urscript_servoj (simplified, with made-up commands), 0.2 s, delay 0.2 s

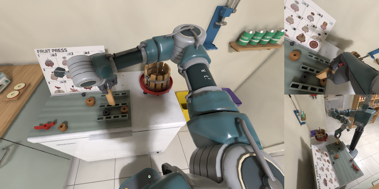R joints 100 30 -96 116 64 -102 117, 506 -45 209, 0 1 -100, 84 -55 0, 7, tips 15 34 124, 24 56 127, 7 56 125, -10 40 62, -21 38 55. Torso joints 730. Base. Camera 122 -38 596, 56 -29 -77, -45 -89 0
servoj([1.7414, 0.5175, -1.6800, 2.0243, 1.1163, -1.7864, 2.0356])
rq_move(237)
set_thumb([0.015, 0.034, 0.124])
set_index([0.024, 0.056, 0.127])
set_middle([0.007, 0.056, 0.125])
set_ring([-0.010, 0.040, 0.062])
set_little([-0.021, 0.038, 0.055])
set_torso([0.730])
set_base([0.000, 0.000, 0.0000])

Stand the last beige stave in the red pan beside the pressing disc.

servoj([1.9881, 0.6557, -1.9115, 1.8983, 1.3338, -1.7999, 2.2271])
rq_move(255)
set_thumb([0.018, 0.052, 0.118])
set_index([0.022, 0.046, 0.123])
set_middle([0.006, 0.048, 0.121])
set_little([-0.020, 0.038, 0.055])
set_base([0.000, 0.000, 0.0002])
